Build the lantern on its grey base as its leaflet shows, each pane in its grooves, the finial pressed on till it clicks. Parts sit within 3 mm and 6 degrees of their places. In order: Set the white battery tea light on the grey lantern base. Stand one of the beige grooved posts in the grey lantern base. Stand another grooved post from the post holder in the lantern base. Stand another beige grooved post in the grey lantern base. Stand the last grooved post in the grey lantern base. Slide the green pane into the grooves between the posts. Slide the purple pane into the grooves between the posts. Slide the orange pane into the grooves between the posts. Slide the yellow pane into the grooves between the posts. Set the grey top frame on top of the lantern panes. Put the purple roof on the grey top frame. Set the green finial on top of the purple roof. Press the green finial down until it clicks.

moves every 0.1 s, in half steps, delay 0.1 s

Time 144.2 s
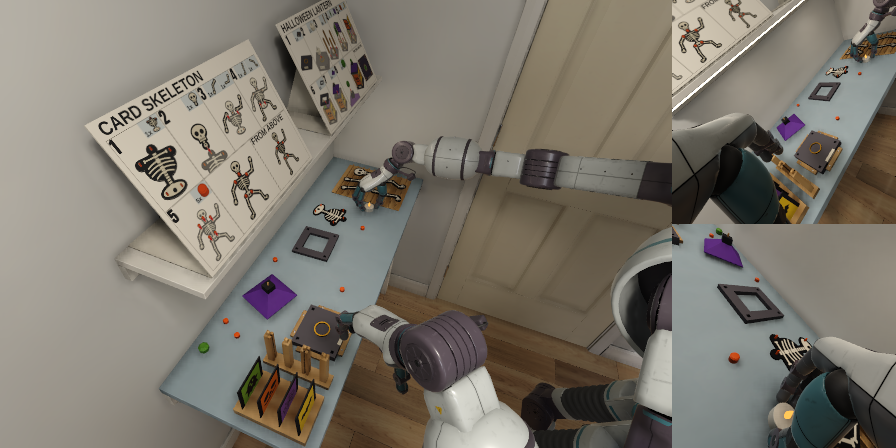C543 R542732527500600500401500486031t521530653i530581655m506582655e662652478 L526665335501600500563499423119t521514652i530370654m506370654e585674233

Rt500504499i500498499m500499499
Rt501509498i500496498m500498499
Rt501510498
hold
Rm500497499
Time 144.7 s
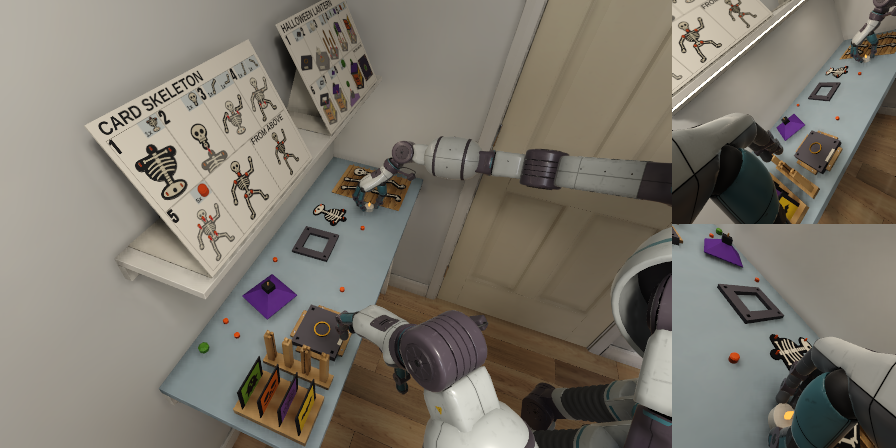C543 R542732527500600500401500486029t521531653i530580654m506581654e662652478 L526665335501600500563499423119t521514652i530370654m506370654e585674233

hold
R500496500i500495499
R499482498
R498468492
R491474466
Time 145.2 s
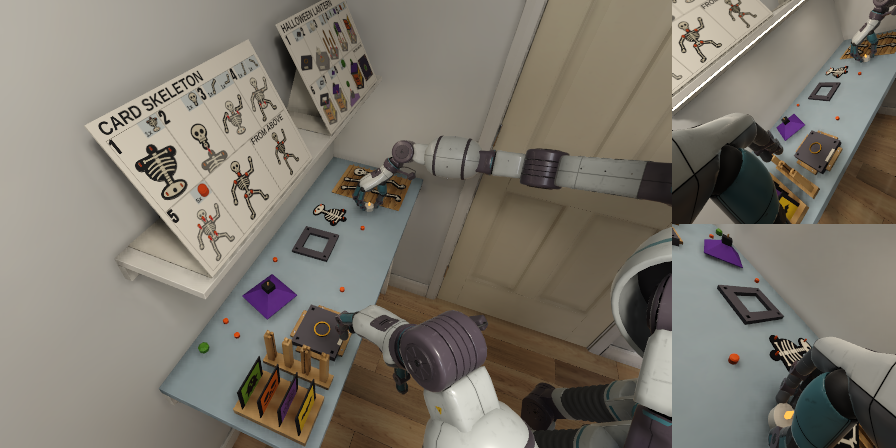C543 R542728526500600500401500486029t521531653i530580654m506581654e663651479 L526665335501600500563499423119t521514652i530370654m506370654e585674233

R483488433500498500500
R474498411500496500500
R471494406500496500500t500509499e509508499
R470496401499496498500t501510499i499494499m500496499e503506498
R470498401t501511498i499493498e499508494
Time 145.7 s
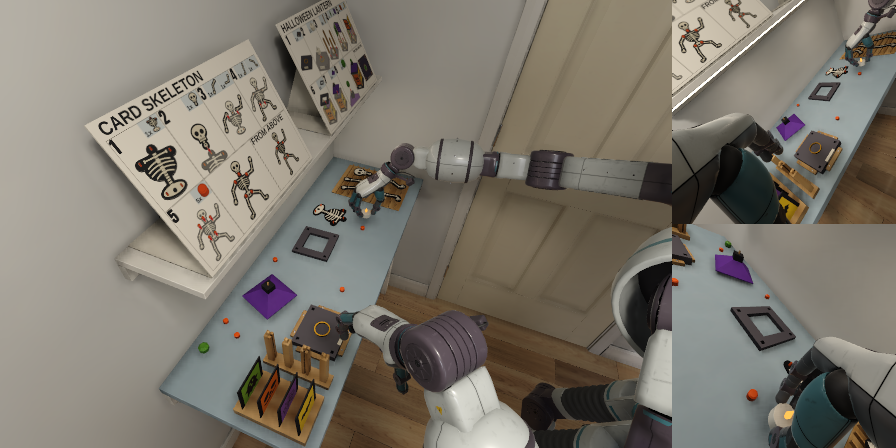C543 R536726506500600501401500484029t521531653i530580654m506581654e667654480 L526665335501600500563500423119t521514652i530370654m506370654e585674233

R471500398498498501500e494512490
R469494399498496501500e491510489
R470496401e484510486
R470500401e482512485
R468494402
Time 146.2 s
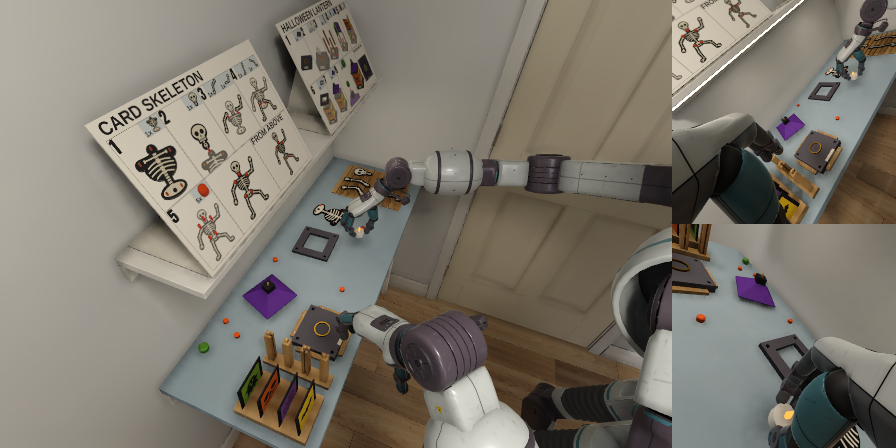C543 R527725477500600500402500482028t522532653i530580654m505581655e664657477 L526665335501600500563499423119t521514652i530370654m506370654e585674233

R469496399500498500500
R470496401
R469494399
R470496401e467506476
R470496401500498500500t500509498i500495499
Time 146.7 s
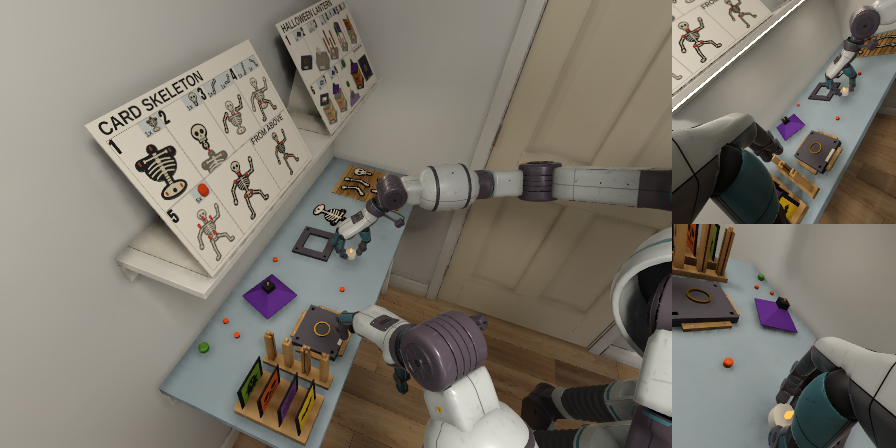C543 R519724450500600500402500481028t522532653i530580654m505581655e656660470 L526665335501600500563499423119t521514652i530370654m506370654e585674233

R470496401t500510498i500494499
R470496401t500509498
R470496401500498500500t500507499i500495499m501497499
R471494398
R471494398e456504459
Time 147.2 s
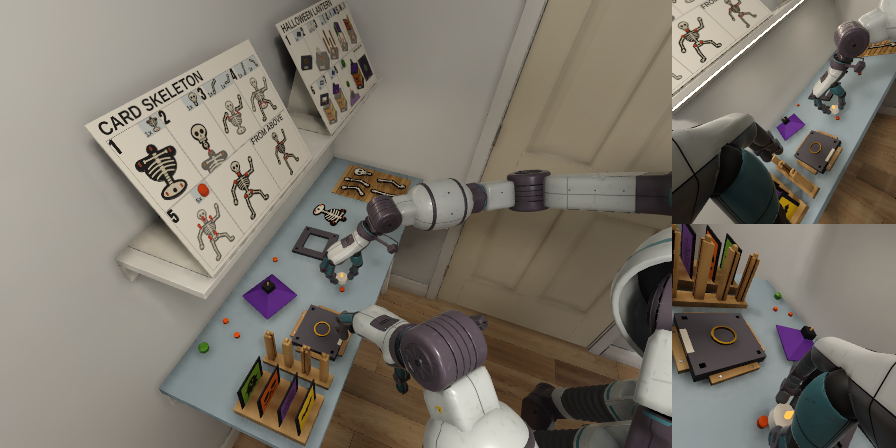C543 R511723426500600500402500479029t521531653i530580655m506581655e645663460 L526665335501600500563499423119t521514652i530370654m506370654e585674233

R470494401e456502459
R471494403501498502500e455498457
R473496402e448476468
R475492412e445452482
R480498425500498500500e454460481
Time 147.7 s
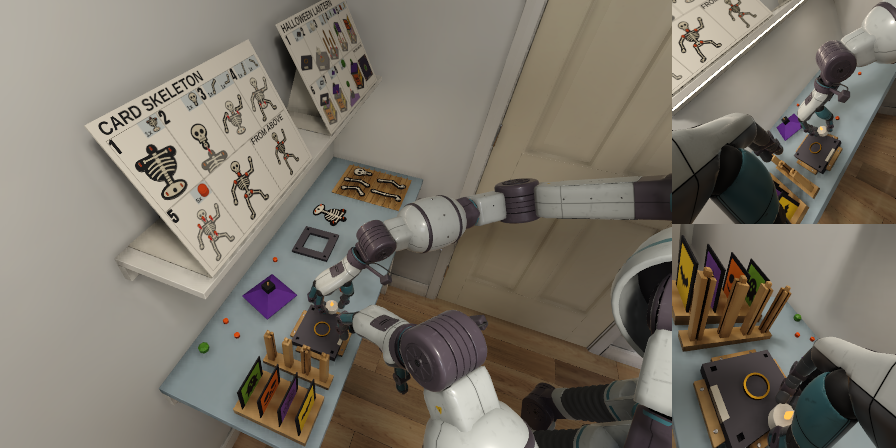C543 R503722399500600501402500478029t521531653i530580655m506581655e631657451 L526665335501600500563499423119t521514652i530370654m506370654e585674233

R488506449t500510498m500496499e473488479
R492512472t500508498m500497499e487504482
R498510489t500509498
Rm500496498
Rt500507499
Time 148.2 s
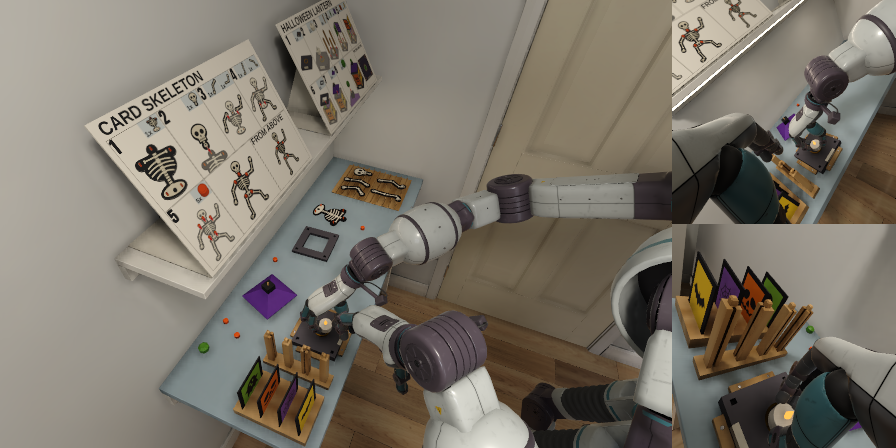C543 R501724389500600500403500477029t521531653i530580655m506581655e627656448 L526665335501600500563499423119t521514652i530370654m506370654e585674233

hold
hold
R496502500
R491502501
R490502499
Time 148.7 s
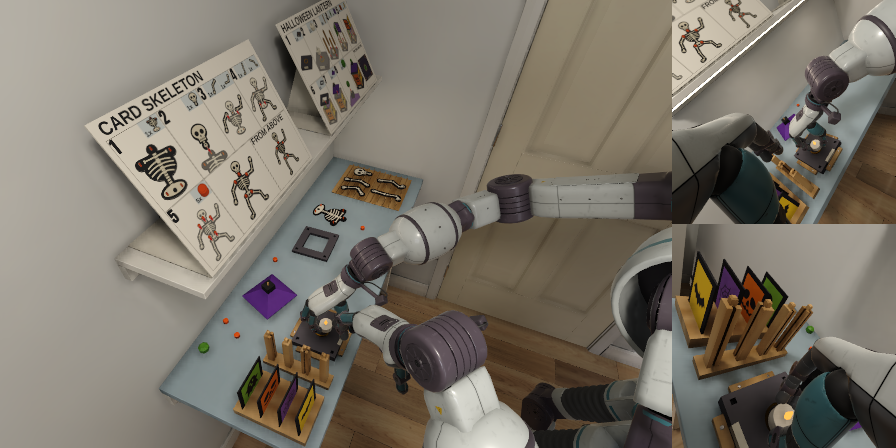C543 R501724389500600500403500477029t521531653i530579655m506581654e627656447 L526665335501600500563499423119t521514652i530370654m506370654e585674233

R490502499t500508498i500496499m501498499
R493506500
R496508500
R500510500
R500508500
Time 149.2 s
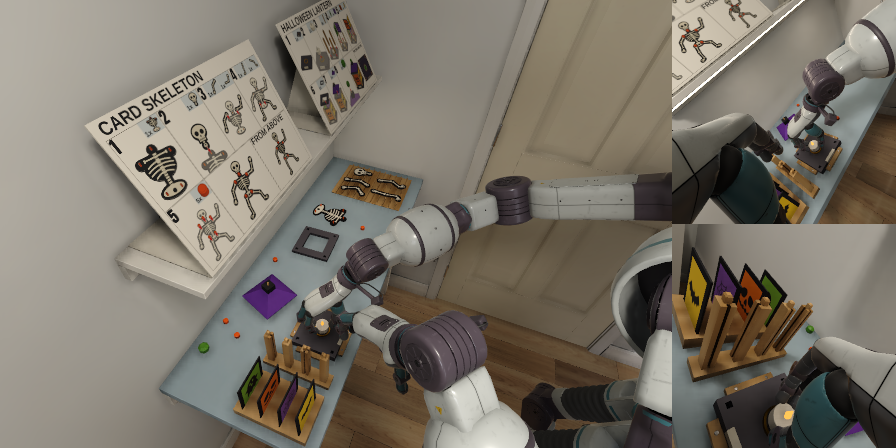C543 R499725389500600500403500477029t521531653i530580655m506581654e626657445 L526665335501600500563499423119t521514652i530370654m506370654e585674233

R500510500
R500510500
R500510500
R500500500
Rt501509498m500497499
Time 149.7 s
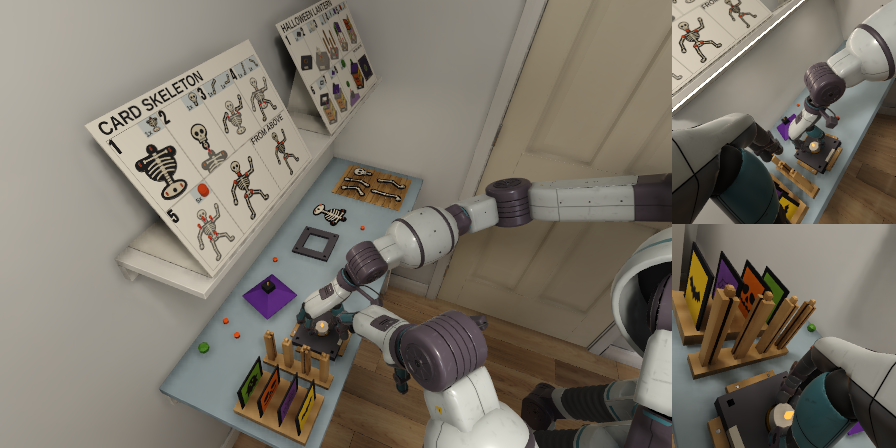C543 R499727389500600500403500477029t521531653i530580655m506581654e626657445 L526665335501600500563499423119t521514652i530370654m506370654e585674233

hold
hold
hold
hold
hold
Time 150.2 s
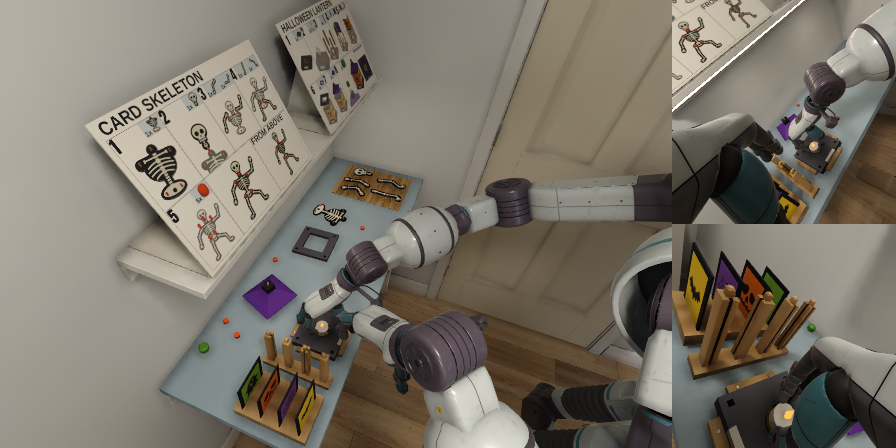C543 R499727389500600500403500477029t521531653i530580655m506581654e626657445 L526665335501600500563499423119t521514652i530370654m506370654e585674233

Li499500500m500503500
Li497500500m500524497
Li494500500m501558479
Li493500499m502567450
Lm502545446
Lm502516463
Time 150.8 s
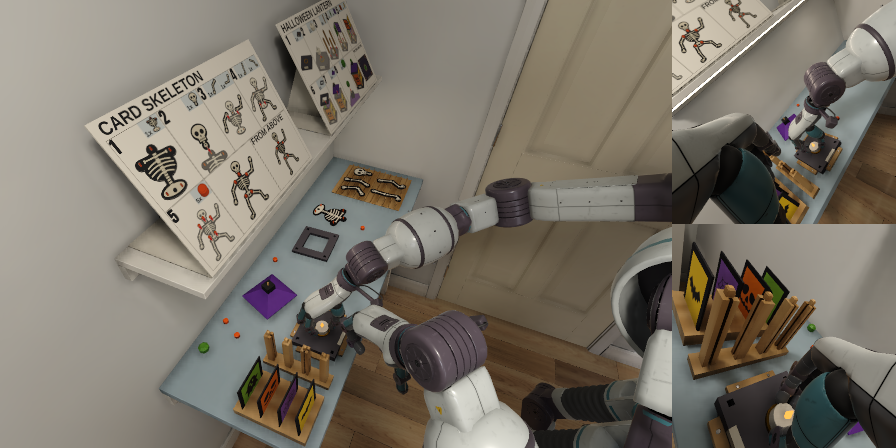C543 R499727389500600500403500477029t521531653i530580655m506581654e626657445 L526665335501600500563499423087t521514652i523373654m507439618e585674233

Lm501503486
Lm500501496
Rt501507499m500497500 Li499501500
Rt500503500i500498500m500499500 Lt500496501i500505500m500500499
Rt499500500i500501500m500500499 Lt500493501i500507500
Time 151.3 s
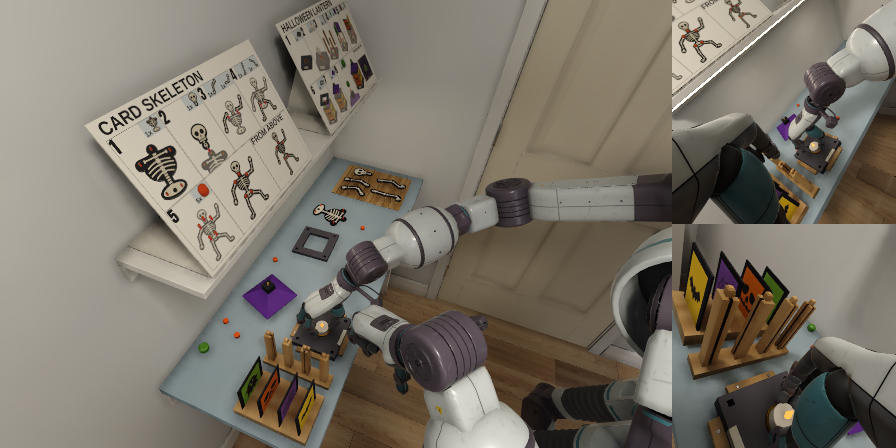C543 R499727389500600500403500477029t521531653i530580655m506581654e626657445 L526665335501600500563499423081t521514652i521377655m508446594e585674233

Rt500500499m500501500 Lt500490501i500507499
Rt500499500i500501500m500501500 Lt500490500i500506498
Rt500499500i500501500m500501500 Lt500490500i500507499
Rt500498500i500502500m500503500 Lt500490500i500508500
Rt500495500i500506500m500507500 Lt500490500i500510500
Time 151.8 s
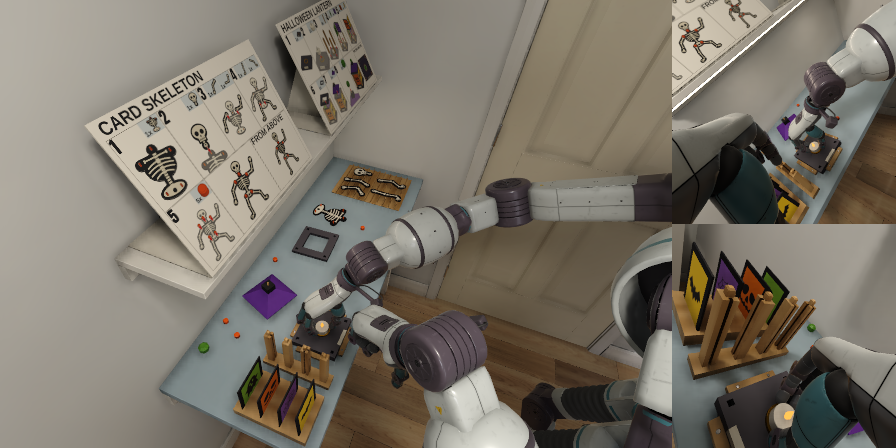C543 R499727389500600500403500477033t521529653i530582655m506583654e626657445 L526665335501600500563499423060t522498653i522390654m508446593e585674233

Ri500508500m500508500 Lt500489500i500510500
Rt500498500m500505500 Lt500489500i500511500
Lt500489500i500511500
Lt500490500i501511500
Lt500490500i501511500
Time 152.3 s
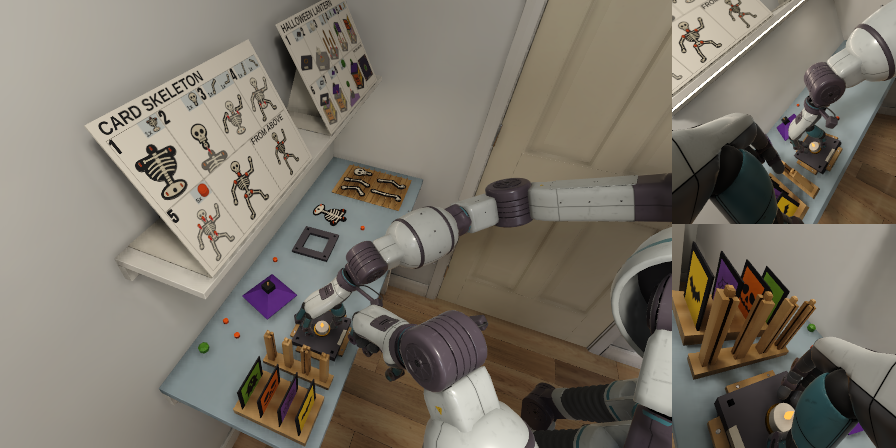C543 R499727389500600500403500477045t521525653i530590655m506590654e626657445 L526665335501600500563499423032t522480653i522409654m508446593e585674233

Lt500491500i500504500
Lt500491500i500504500
Lt500499500i500504500
Li500499500
Lt500499500i500501500
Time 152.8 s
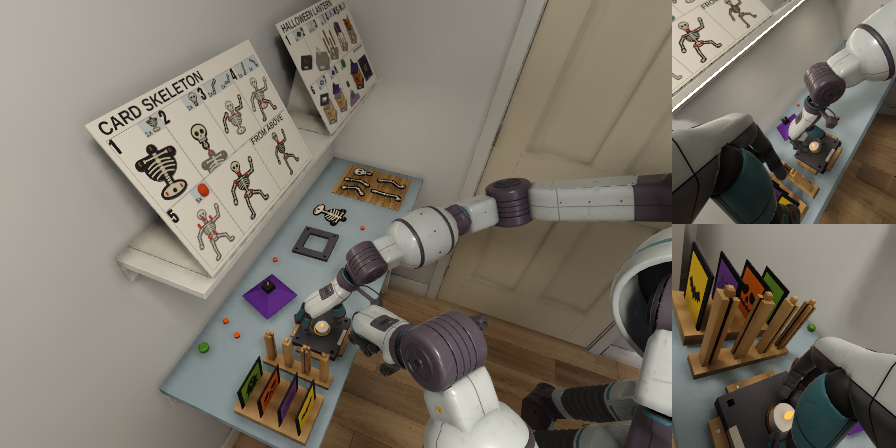C543 R499727389500600500403500477045t521525653i530590655m506590654e626657445 L526665335501600500563499423021t521472653i523416655m508446593e585674233

Lt500495500i500501500
hold
Lt501489498i502511498m500500498
Lt499500500i500499500m500500499
Lt500502500i500498500m500500501
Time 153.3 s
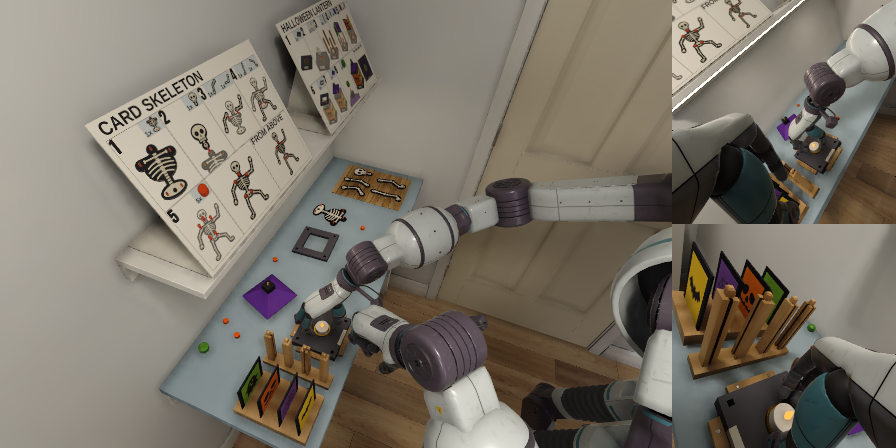C543 R499727389500600500403500477045t521525653i530590655m506590654e626657445 L526665335501600500563499423009t522463652i524422654m509446592e585674233

Lt500503501
Lm500500501
L490504506498504501500
L476510515499510503500
L459518525498518504500
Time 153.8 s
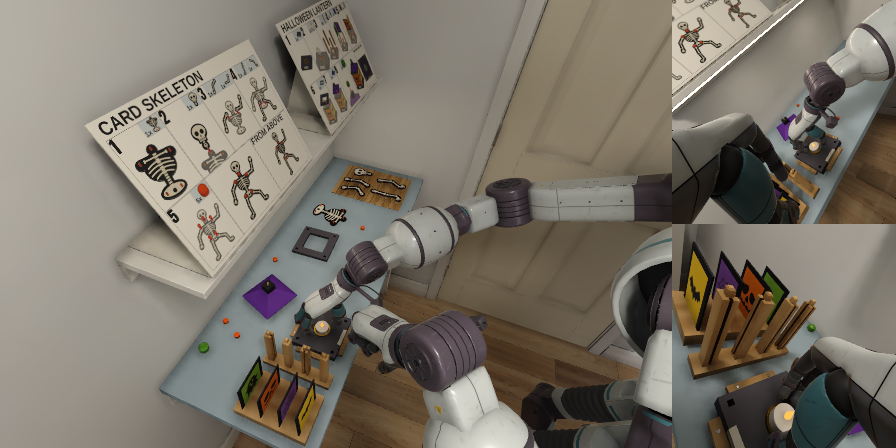C543 R499727389500600500403500477045t521525653i530590655m506590654e626657445 L524665336500600499562499421015t522467653i523417654m509446593e583673233

L446526531496524505500
L439528535495530508500
L436530537496534509500
R501484502 L437530538497536511500
R501464502 L437530538497536511500
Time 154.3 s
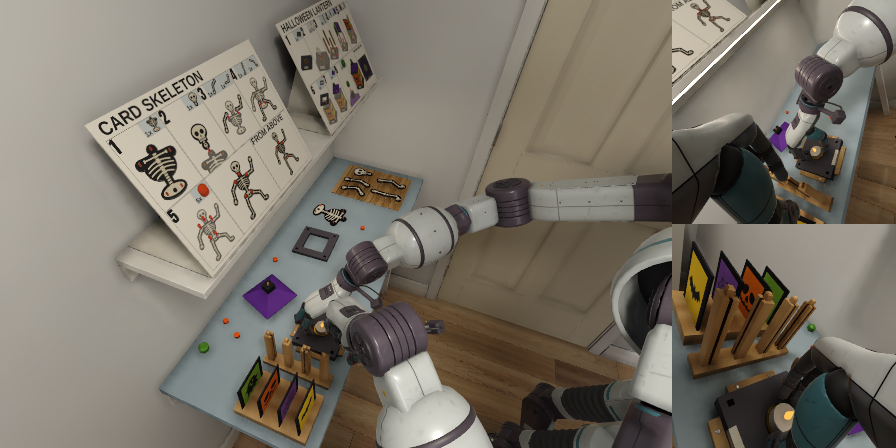C543 R499727389500600500403500477045t521525653i530590655m506590654e626657445 L509672345494600496539499408014t522466653i523417654m509446593e569666235

R501440502 L437528536499534510500
R502424503 L437530536499534510500
R513418525499498498500e509460541 L437530536500536512500
R530424552499496498500e523450565 L437530536500536512500e453480526
R539426572499496498500e535444577 L437528536500534512500
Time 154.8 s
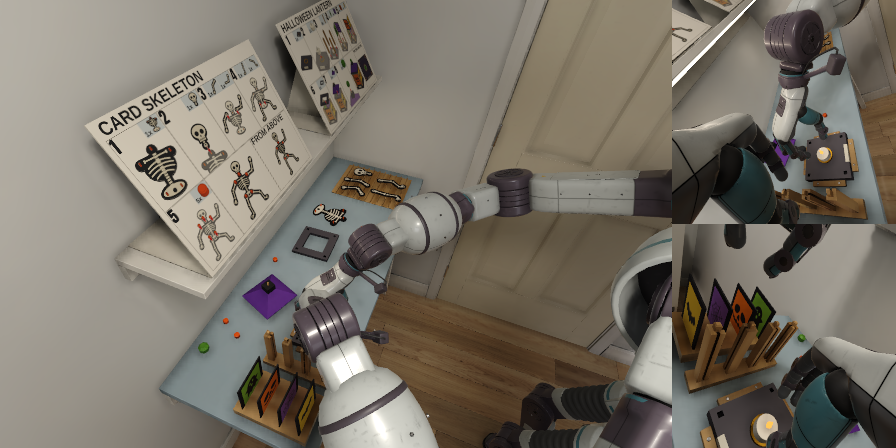C543 R501709393500600500403500477044t521525653i530590655m506591654e628648455 L492680354484599498507499400014t522466653i523417654m509446593e555658241

R542428577499494498500e542450573 L439528535502534511500
R540426577e544456565 L438528533502534511500
R540428574499496498500e545460559 L438532533502534511500
R539428572499494498500e546460556 L442528531503532510500
R540428577499494498500e546460552 L448524527502528508500
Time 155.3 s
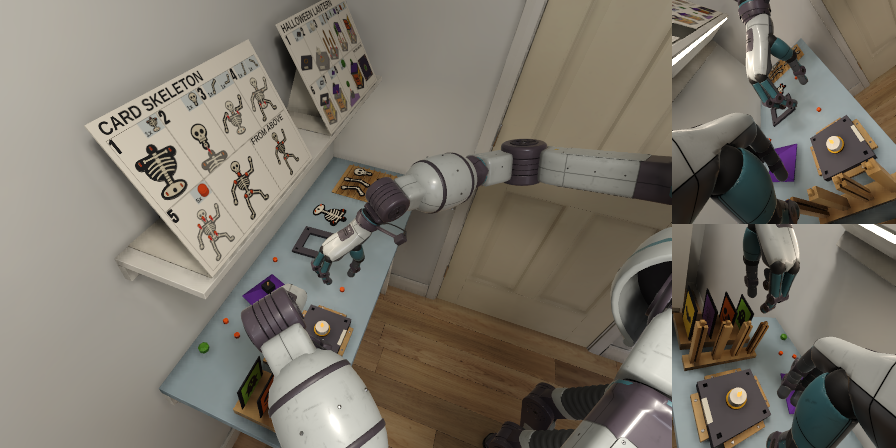C543 R513687414499600500404499472044t521525653i530590655m506591654e640636472 L473689365475597507472500404014t522466653i523417654m509446593e543653251

R540428577499496498500e546460549 L463522520501520506500
R540424577499496498500e546458545 L477520512503512505500
R540426574499494498500e546462540 L491518505501506502500
R540426574e546462537
R540428574499496498500e545462536
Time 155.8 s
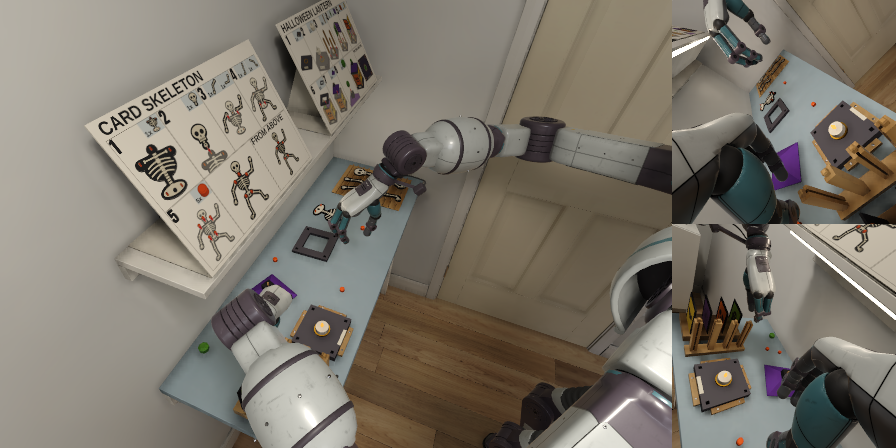C543 R522669432499600500405499468044t521525653i530590655m506591654e653626484 L467694369473596511461500408014t522466653i523417654m509446593e539654256

R540428577499496498500e543462532
R540428577501494497500
R539424575
R540428574499496498500
R540428574499496498500
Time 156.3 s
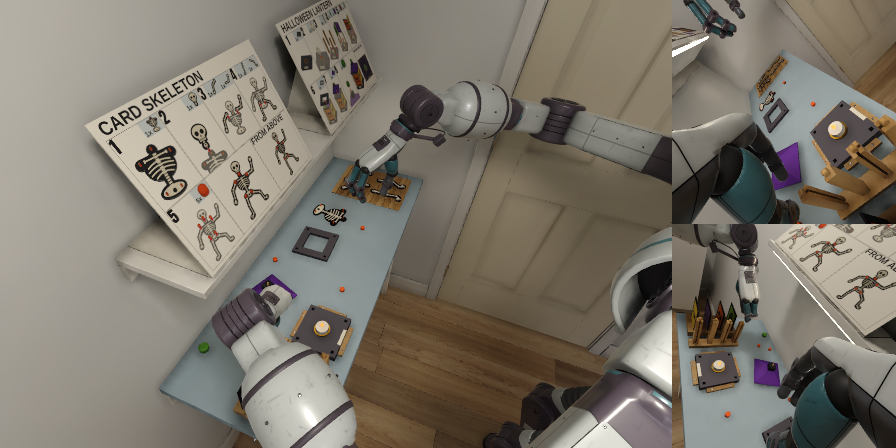C543 R533650452500600500406500465044t521525653i530590655m506591654e665617492 L468694369473596511462500408014t522466653i523417654m509446593e540654256

R537432569499496498500
R531438563e530464515 L500500500
R526452550499498498500
R518466533
R510482520
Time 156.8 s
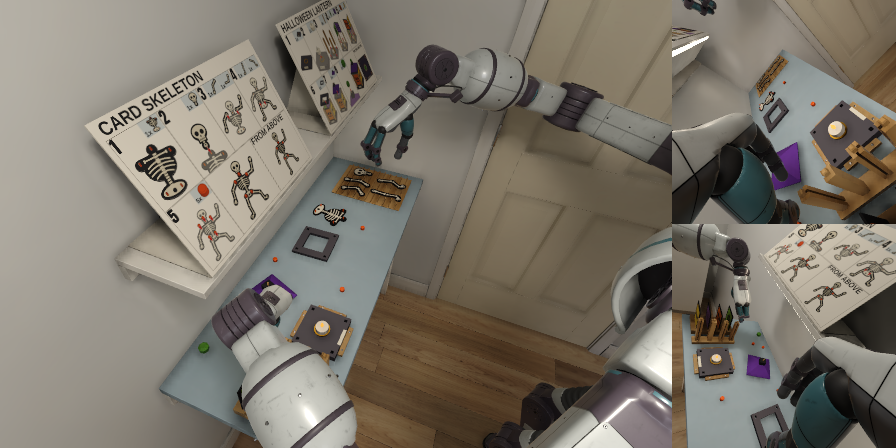C543 R542634468500600499408500462044t521525653i530590655m506591654e672610496 L468694369473596511462500408014t522466653i523417654m509446593e540654256

hold
hold
hold
L503514501
L504530502
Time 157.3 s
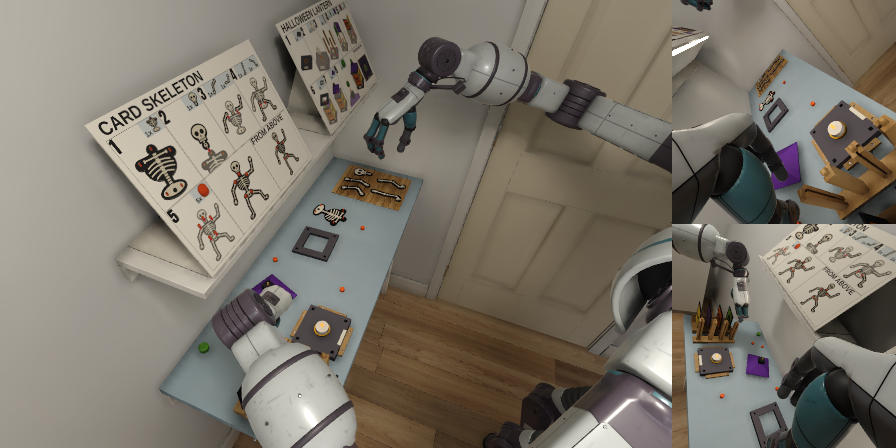C543 R543632470500600499408500462044t521525653i530590655m506591654e672609496 L468694369473596511462500408014t522466653i523417654m509446593e540655256

L504542502
L501544502
L500540500
L500532500
L500518500
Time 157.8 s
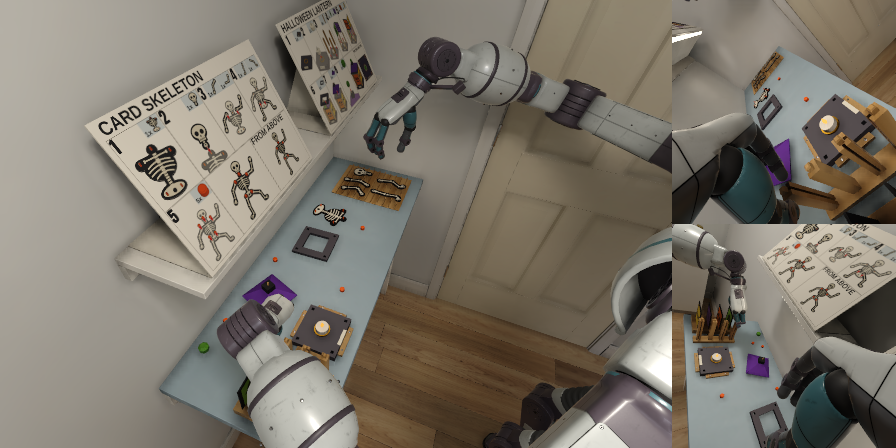C543 R543632470500600499408500462044t521525653i530590655m506591654e672609496 L468705369474596511462500408014t522466653i523417654m509446593e542659257

hold
hold
Lt499498500
Lt500494500i500503501
hold
Lt500495500i500504500
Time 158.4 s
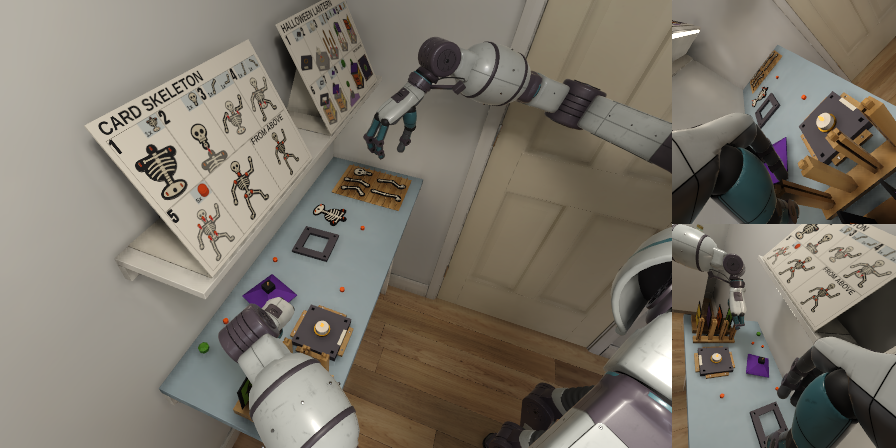C543 R543632470500600499408500462044t521525653i530590655m506591654e672609496 L468706369473596511462500408010t522463653i523418655m509446593e542659257

Lt499495500i500506500
Lt500496500i501506500
Lt500495500i501506500
Lt501497499i501504499m500500499
Lt501491497i501508497m500500497
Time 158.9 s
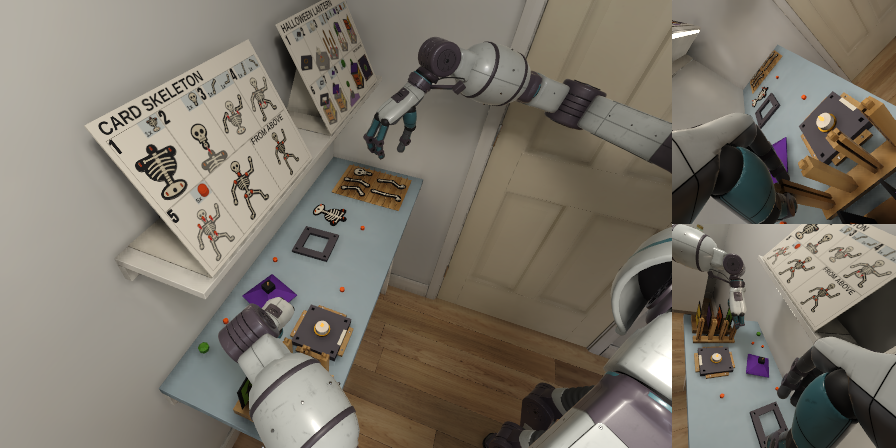C543 R543632470500600499408500462044t521525653i530590655m506591654e672609496 L468706369473596511462500408003t521459654i524424656m509446593e542659257

Lt502486495i502513495m500501496
Lm500500496
Lt501486496i502514496m500500496
Lm500500496
Lm500500496
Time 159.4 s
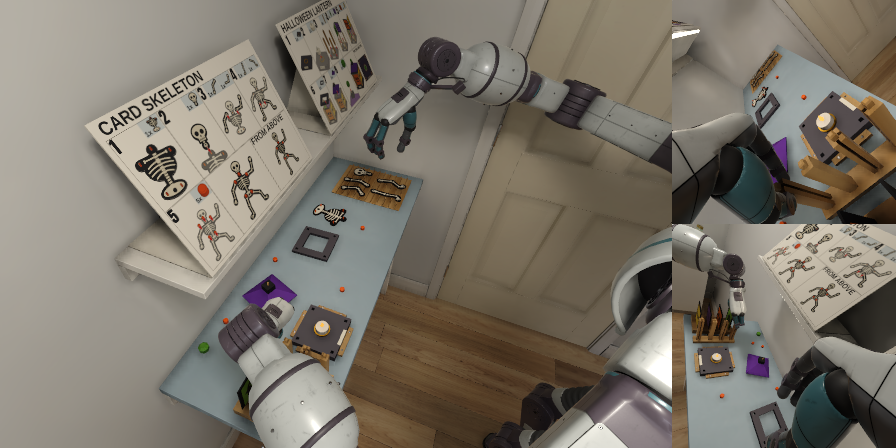C543 R543632470500600499408500462044t521525653i530590655m506591654e672609496 L468706369473596511462500408002t521457653i524425655m509446587e542659257

Lt502486496m500500496
L500498500
L500486500m500500496
L503474501
L513470511501498502500
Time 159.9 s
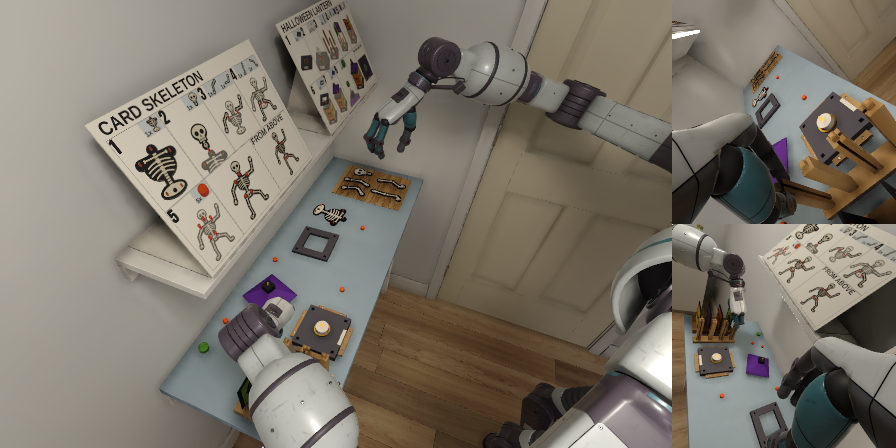C543 R543632470500600499408500462044t521525653i530590655m506591654e672609496 L468704369473596511462500408002t521457653i524425655m509446581e542658257

L525474522500496500500m500499498
L541482536502496499500
L554488547502494499500
L557494547502494499500
L548492541e506518510
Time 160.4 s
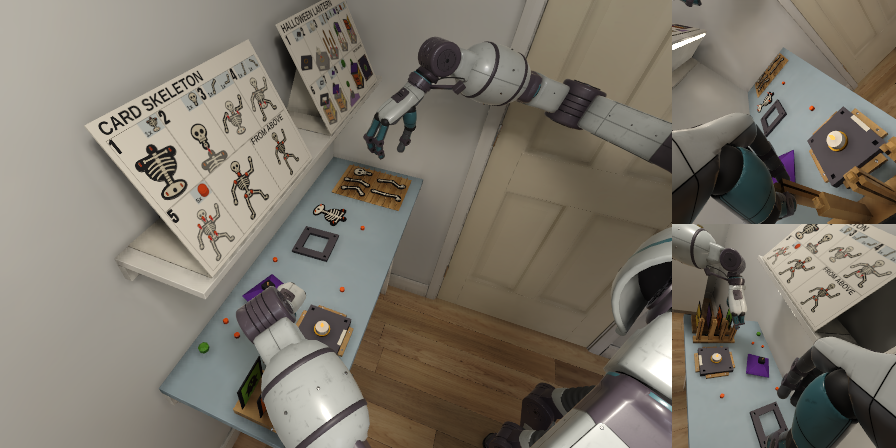C543 R543632470500600499408500462044t521525653i530590655m506591654e672609496 L478699378473596510466500406002t521457653i524425655m509445579e542659257

L531500528e506518510
L517510516502500499500e505512504
L506510506
L503504501
hold
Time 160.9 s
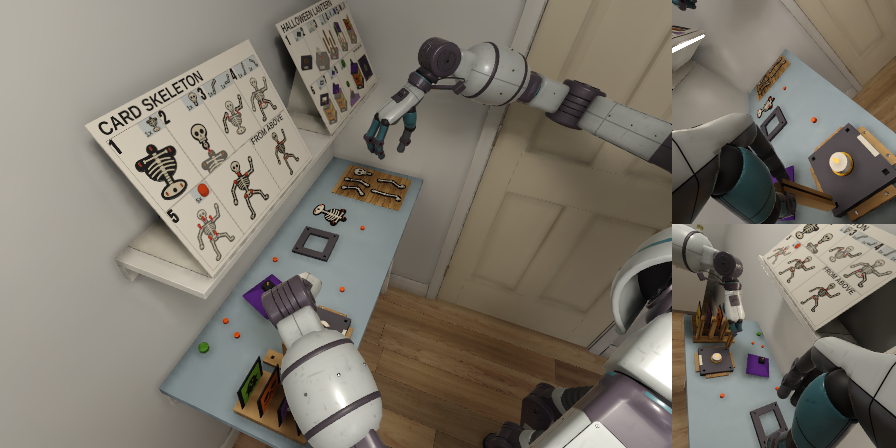C543 R543632470500600499408500462044t521525653i530590655m506591654e672609496 L484699383473596511467501406002t521457653i524425655m509445579e543662259

hold
L500502500
L500506500
L499510498502498499500
L499512498
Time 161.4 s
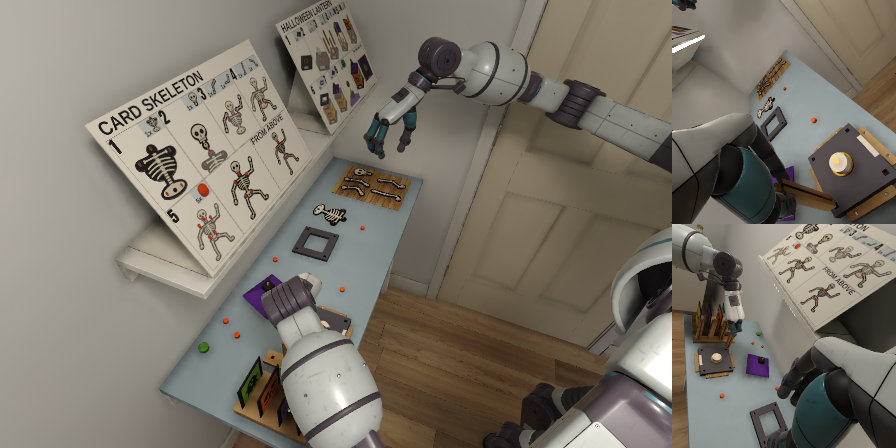C543 R543632470500600499408500462044t521525653i530590655m506591654e672609496 L484700383473596511467502406002t521457653i524425655m509445579e544662258

L499510498500498500500
L499510498
L500512500
L500512500
L500510500
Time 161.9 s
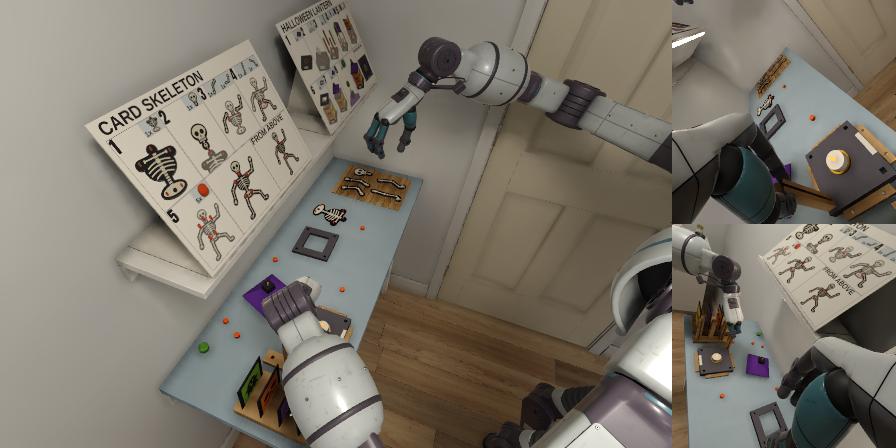C543 R543632470500600499408500462044t521525653i530590655m506591654e672609496 L484704383473596511468502405002t521457653i524425655m509445579e545663258

L500510500t503486496m500499500
L500510500
L500508500
L500500500
hold
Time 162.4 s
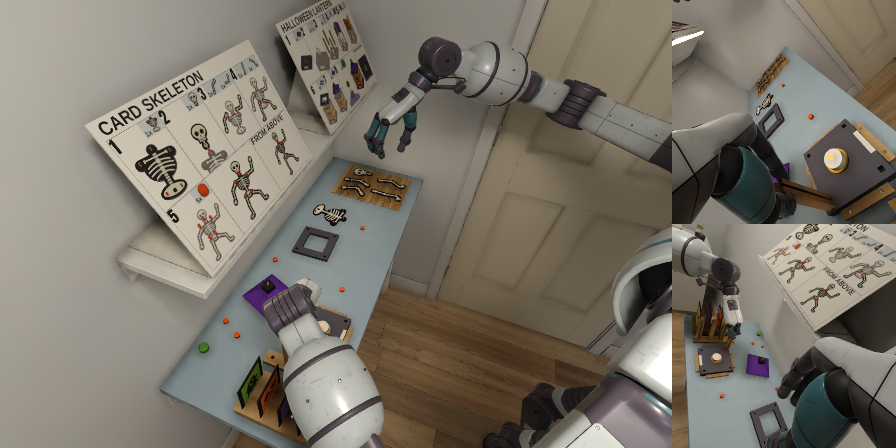C543 R543632469500600499408500462044t521525653i530590655m506591654e672609496 L484704382473596511468502405002t521457653i524425655m509444579e545664258

hold
hold
hold
hold
Lt502491497i501509497
Lt500498499i500502499
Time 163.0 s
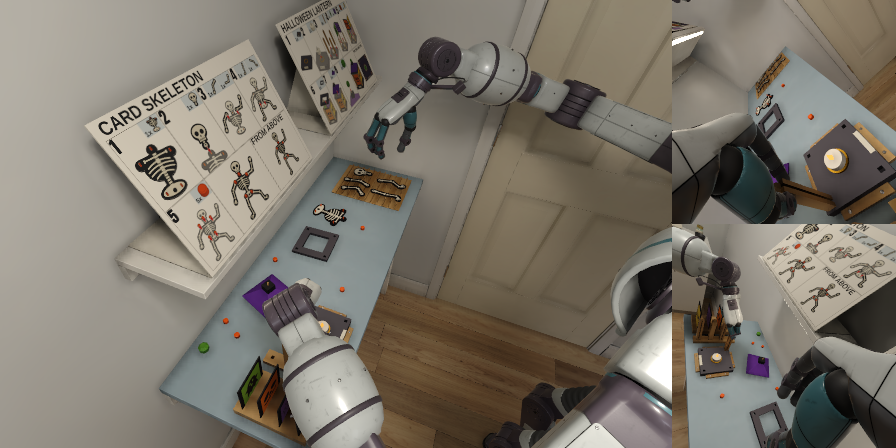C543 R543632470500600499408500462044t521525653i530590655m506591654e672609496 L484704383473596511468502405003t521458653i524424655m509444579e545664258

Lt500501500i500499500
hold
Lt500501500i500499500
Li500499500
Lt501504500i500496500
Lt500508500i499494500m500502504
Lt500507500m500501504
Lt500504500i499498500m500502509
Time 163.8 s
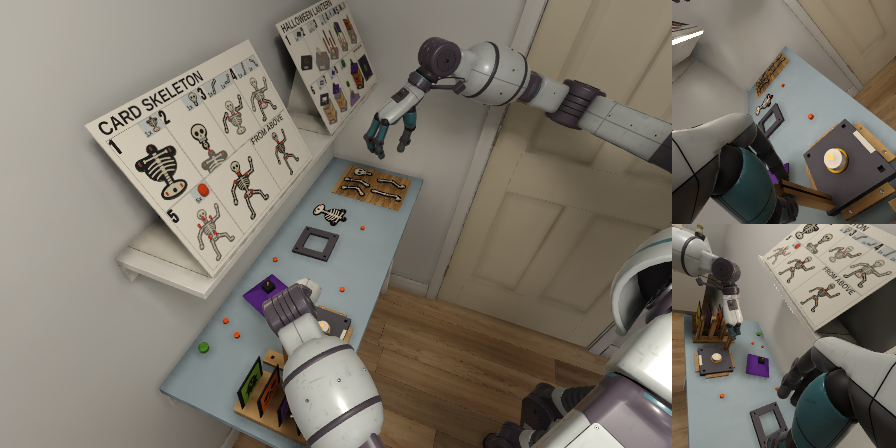C543 R543632470500600499408500462044t521525653i530590655m506591654e672609496 L484705383473596511468502405014t521466653i523417655m509445582e545664258

Lm500500507
hold
L500496500m500499504
L500482500
L500466500m500500503
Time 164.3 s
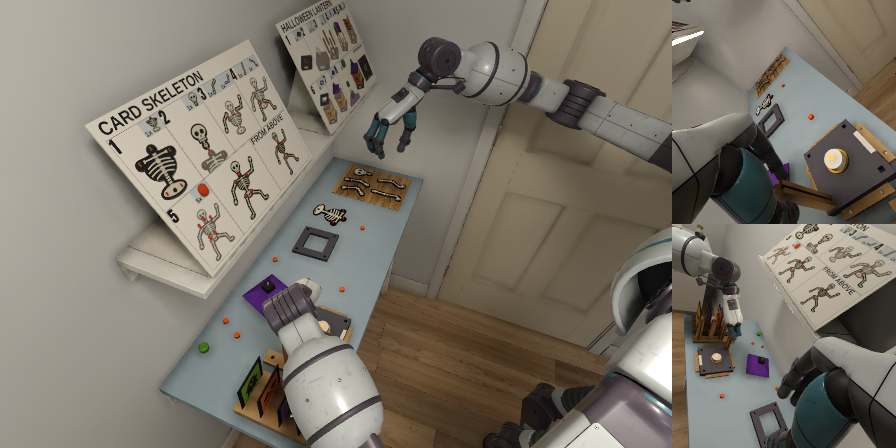C543 R543632470500600499408500462044t521525653i530590655m506591654e672609496 L484703383473596511468502405015t521467653i523417655m509445591e544663258

L500450496499500498500m500500502
L496450482498502497500
L486468454496506493500
L483488433495508491500
L482494432495506491500
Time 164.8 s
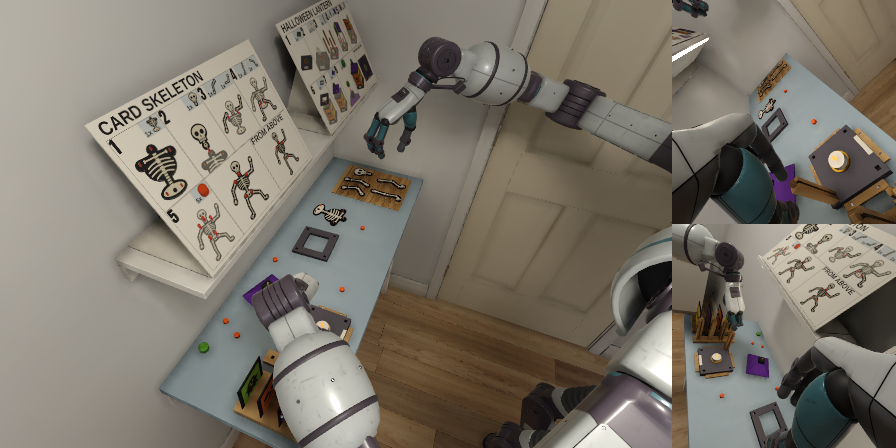C543 R543632470500600499408500462044t521525653i530590655m506591654e672609496 L481693372478597510464501407015t521467653i523417655m509445593e542656254

L483498442496504493500
L490506464497504495500
L496512482496502498500
L499508494
hold
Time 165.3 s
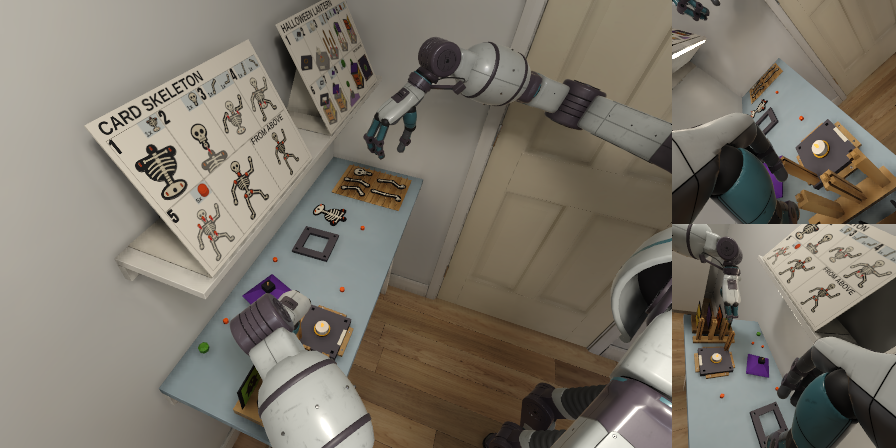C543 R543632470500600499408500462044t521525653i530590655m506591654e672609496 L480695365481598508462500407015t521467653i523417655m509445593e544654250

hold
L499514498
L499528498
L499540498
L499540498
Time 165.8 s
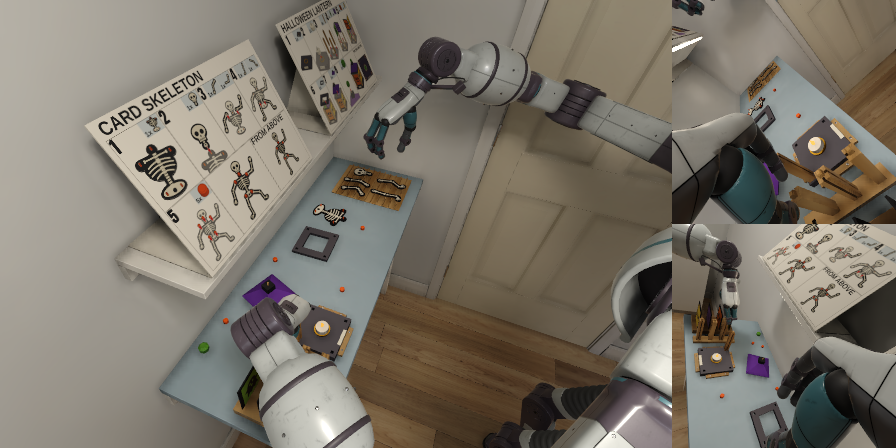C543 R543632470500600499408500462044t521525653i530590655m506591654e672609496 L480700364481598508462500407015t521467653i523417655m509445593e544656251

L500538500
L502528499
L502516499
hold
hold
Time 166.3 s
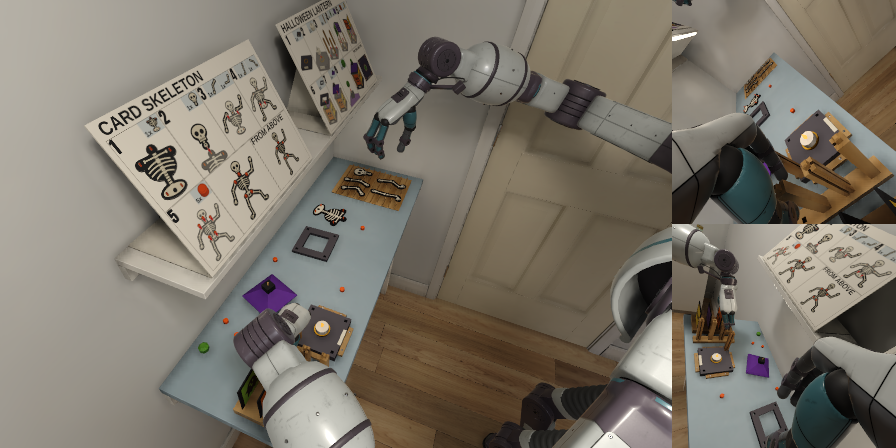C543 R543632470500600499408500462044t521525653i530590655m506591654e672609496 L480706364481598508462500407015t521467653i523417655m509445593e546658251

hold
Lt500497500i500504500
Lt500495500i501506500
Li501506500
Lt500496500i501506500
Lt500496500i501506500
Lt500496500i501506500
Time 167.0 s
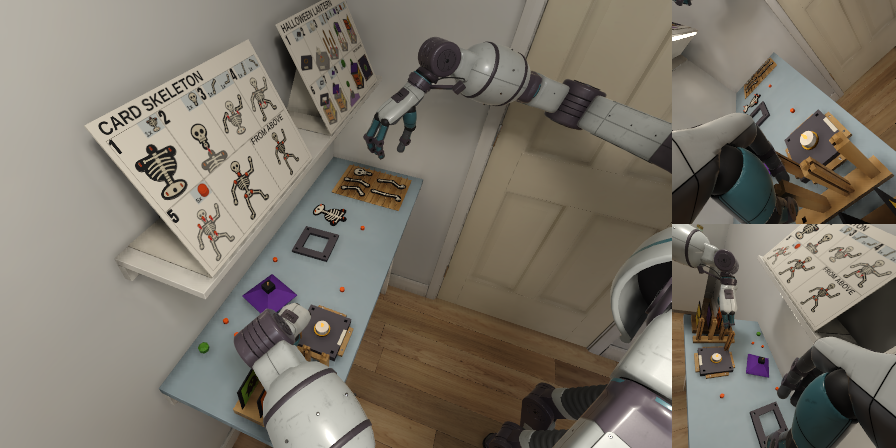C543 R543632470500600499408500462044t521525653i530590655m506591654e672609496 L480706364481598508462500407006t521461653i524425655m509445593e546658251

Lt500498499i500503499
Lt501493498i501508497m500500498
Lt501487496i502512495m500501496
Lt501486496i502513496
Lt502486496i502513496m500500496
